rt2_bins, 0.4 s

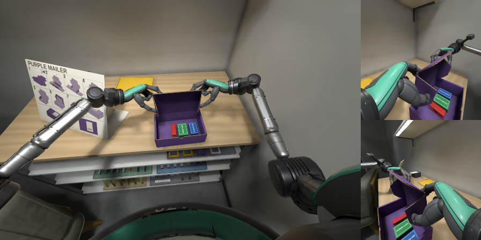R 516 -137 168, -20 71 -68, 77 54 34, 52, tips 17 13 124, 24 80 126, 6 80 125, -10 40 66, -21 39 59. L 512 35 170, -18 -71 -68, -79 52 -34, 52, tips 16 -13 125, 23 -80 126, 6 -80 125, -10 -40 66, -22 -39 60. Base. Head -7 50. Camera 93 -9 575, 62 -8 -78, -12 -99 0

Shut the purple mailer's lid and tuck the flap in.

0 115 130 107 114 117 156 118 127 128 129 128 128 128 128 128 128 128 128 128 128 128 128 115 126 107 141 116 101 118 129 128 128 128 128 128 128 128 128 128 128 128 128 128 128 128 128 128 128 128
